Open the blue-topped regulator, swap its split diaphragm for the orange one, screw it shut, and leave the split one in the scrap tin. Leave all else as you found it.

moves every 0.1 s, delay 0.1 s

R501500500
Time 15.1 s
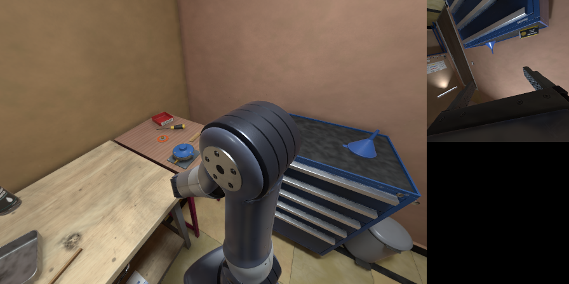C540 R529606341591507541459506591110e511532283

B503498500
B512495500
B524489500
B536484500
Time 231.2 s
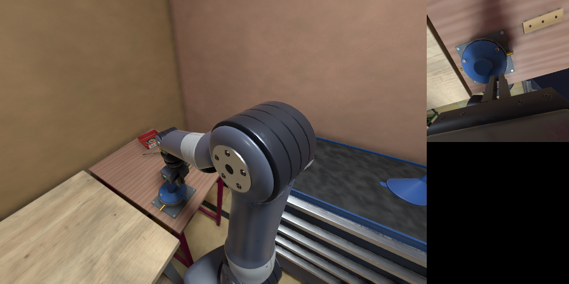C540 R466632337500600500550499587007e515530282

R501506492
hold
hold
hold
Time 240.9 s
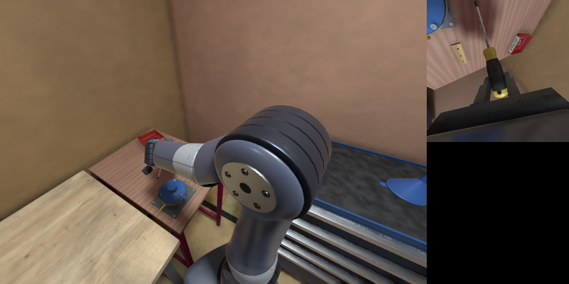C540 R450609369482559579406466505031e517530277

R506484480523492477500
R504495486514495485500
R503505490505498494500
R502507495
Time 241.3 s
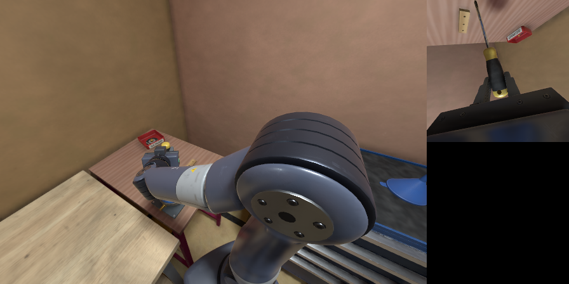C540 R452603359486537592401499486031e520529273

hold
hold
hold
hold
hold
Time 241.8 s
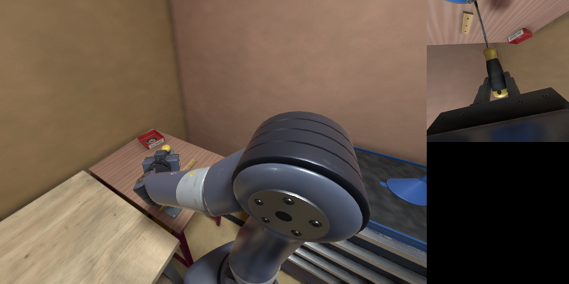C540 R453605358486536592401500485031e520529274

R501500501
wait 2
R501500500
hold
R501500500499500500507
R501500500495500499500
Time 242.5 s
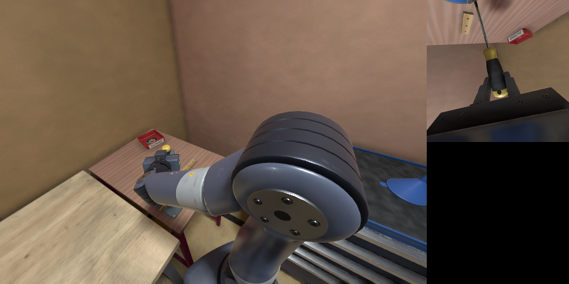C540 R453605358486536592401500485031e519529274

R502501499489500498500
R503501498482500498500
R502501497476500497500
R501501497473500496500
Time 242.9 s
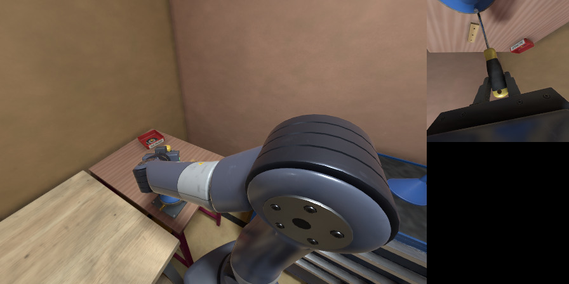C540 R453606358488554583401500485032e523529272

R501501496472500496500
R501502495472500496500
R501502494472500496500
R501502494472499496500
